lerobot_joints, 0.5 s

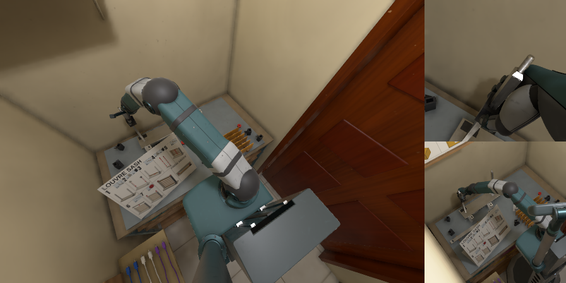R joints -23 50 79 11 25, 704 308 1040, -1 28 -96, 100 6 0, 27, tips 16 26 124, 24 69 125, 7 68 124. Torso joints 759. Base. Camera -1 140 1695, 45 -25 -86, -49 -87 0
{"j1.pos": -23.3, "j2.pos": 50.0, "j3.pos": 79.4, "j4.pos": 10.6, "j5.pos": 25.4, "grip.pos": 29, "thumb_x.pos": 16.3, "thumb_y.pos": 25.8, "thumb_z.pos": 123.9, "index_x.pos": 23.5, "index_y.pos": 68.6, "index_z.pos": 124.9, "middle_x.pos": 6.6, "middle_y.pos": 67.9, "middle_z.pos": 124.2, "t1.pos": 758.8, "forward.pos": 0.0, "left.pos": 0.0, "turn_left.pos": 0.0}

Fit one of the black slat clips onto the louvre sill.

{"j1.pos": -23.2, "j2.pos": 62.8, "j3.pos": 75.6, "j4.pos": 1.8, "j5.pos": 25.3, "grip.pos": 13, "thumb_x.pos": 16.4, "thumb_y.pos": 36.5, "thumb_z.pos": 121.6, "index_x.pos": 23.4, "index_y.pos": 63.7, "index_z.pos": 123.7, "middle_x.pos": 5.7, "middle_y.pos": 62.3, "middle_z.pos": 122.8, "t1.pos": 758.8, "forward.pos": 0.1, "left.pos": 0.0, "turn_left.pos": 0.0}
